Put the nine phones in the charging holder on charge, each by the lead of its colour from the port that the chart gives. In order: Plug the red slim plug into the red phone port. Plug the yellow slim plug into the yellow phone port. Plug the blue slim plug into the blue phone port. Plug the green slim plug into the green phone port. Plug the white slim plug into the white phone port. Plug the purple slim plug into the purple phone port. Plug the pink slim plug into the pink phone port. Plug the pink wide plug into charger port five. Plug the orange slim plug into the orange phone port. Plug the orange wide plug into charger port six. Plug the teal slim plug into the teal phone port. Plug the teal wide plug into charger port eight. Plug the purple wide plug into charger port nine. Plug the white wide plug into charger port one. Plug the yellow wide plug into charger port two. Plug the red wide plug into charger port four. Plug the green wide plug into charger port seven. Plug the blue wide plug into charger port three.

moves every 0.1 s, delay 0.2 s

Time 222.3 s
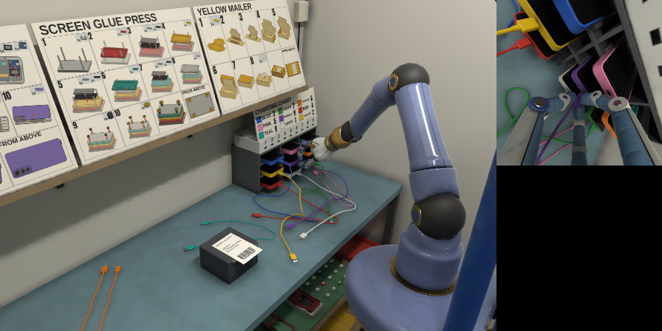C526 R550667595446568551536464586010t500486646i510505644m488507646e600568507

R498500502504500504500t501509496i496498498m510491494e510503504
R499500502503500503500t501510495i496497497m512491493
Rt501511494i495497497m513490492
Rt501511494i497498498
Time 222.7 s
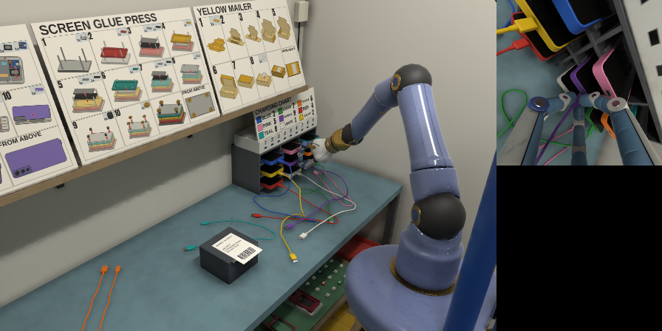C526 R550667596444564553537462585006t500487646i506503641m489506646e602568508

hold
Rt501511495
hold
hold
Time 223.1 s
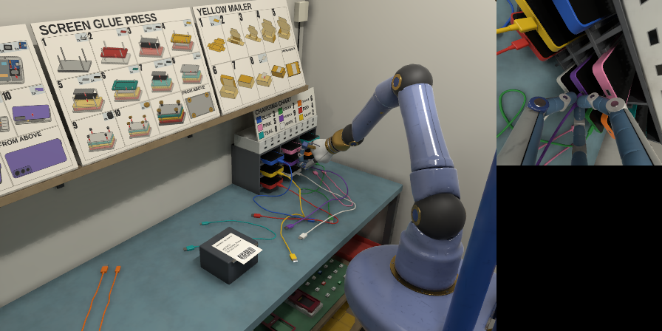C526 R549667596444564553537462585005t500487646i504502640m489507646e602568508

hold
R497500501
R497499501
R497499501
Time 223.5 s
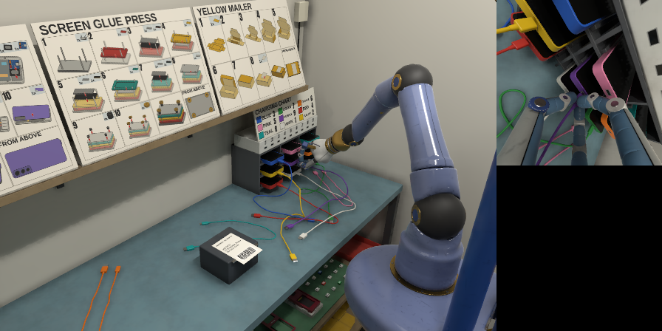C526 R549667596444564553537462585005t500487646i504502640m489507646e602568508

hold
hold
Rm511489492
hold
hold
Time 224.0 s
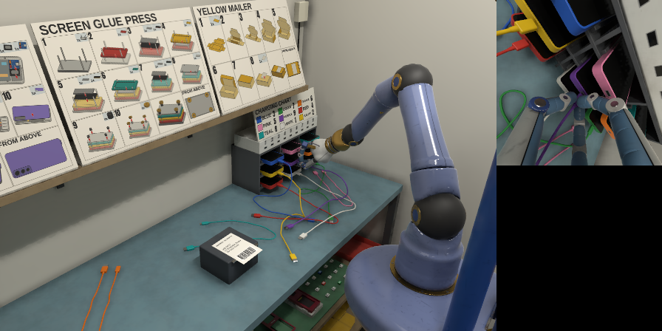C526 R549667596444564553537462585004t500487646i504502640m489507646e602568507

R498501501504500505500t501513493i496497497m514488490
R499502501508500509500t501514493m515487490
R499501502507500507500t501514493i496497497
R497500503504500504500
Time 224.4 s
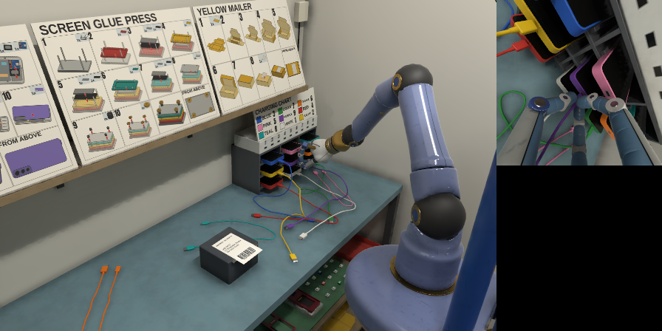C526 R549667595441559555539461583004t500487646i504502640m489506645e603569508

R496500504502500502500t501514493
R495500504
R494500505
R494500505t501514493i498498499
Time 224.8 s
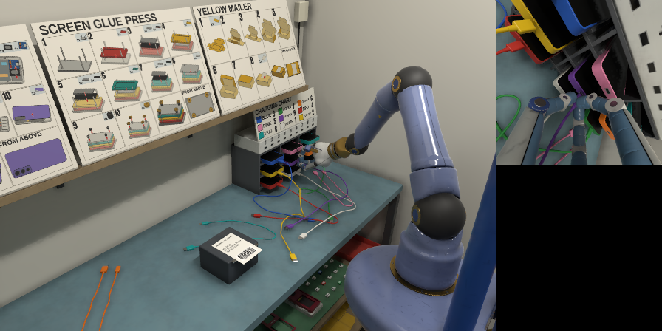C526 R549667596439554558541459581003t500487646i503501639m489506645e603570509

hold
hold
hold
hold
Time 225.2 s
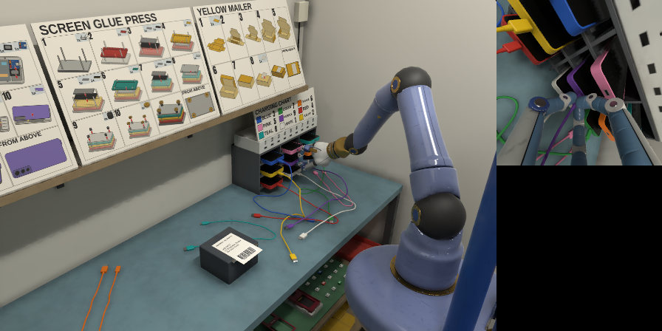C526 R548667596439554558541459581003t500487646i503501639m489506645e603571510

hold
hold
hold
hold
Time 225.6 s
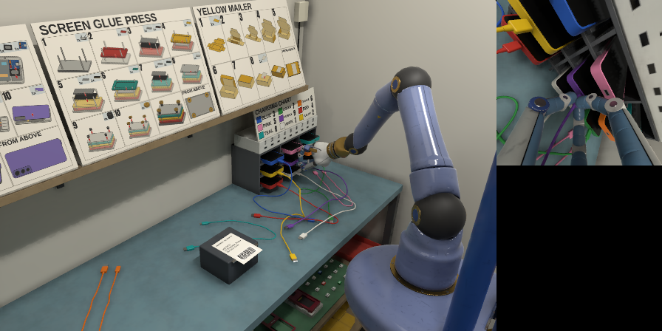C526 R548667596439554558541459581003t500487646i503501639m489506645e603571510

R498500502
R501500500t500511495i499499500m511490493
Rt500504498m504496498
Rt500499500i500500499m499500500
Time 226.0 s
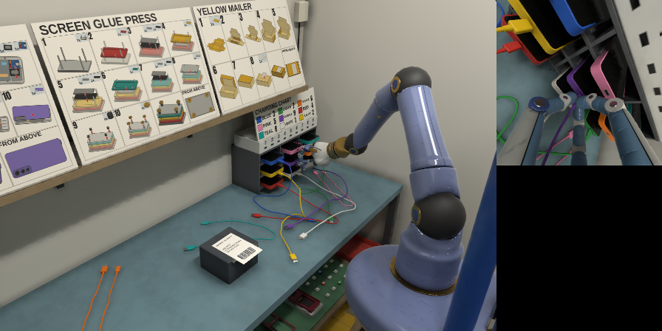C526 R549667596439553558541459581004t500487646i503501640m489506646e603570509

Rt500499500i501501500
Rt500498500i502501500m499500500
Rt500498499i503502500m498501499
Rt500494500i507504502m495503500
